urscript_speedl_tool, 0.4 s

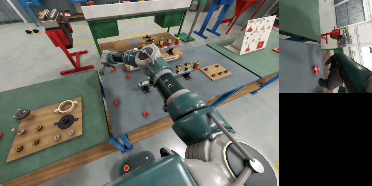R -236 497 645, 28 82 49, -87 0 50, 29, tips 15 16 124, 15 78 125, 6 44 74, -10 40 66, -21 39 60. Base. Camera 554, 0 80 59, 100 0 0

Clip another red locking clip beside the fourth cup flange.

speedl(in_tool([0.000, 0.001, 0.003, -0.02, -0.01, -0.02]), a=5)
rq_move(177)
set_thumb([0.000, 0.000, 0.000])
set_index([0.000, 0.000, 0.000])
set_middle([0.000, 0.000, 0.000])
set_ring([0.000, 0.000, 0.000])
set_little([0.000, 0.000, 0.000])
set_base([0.000, 0.000, 0.000])
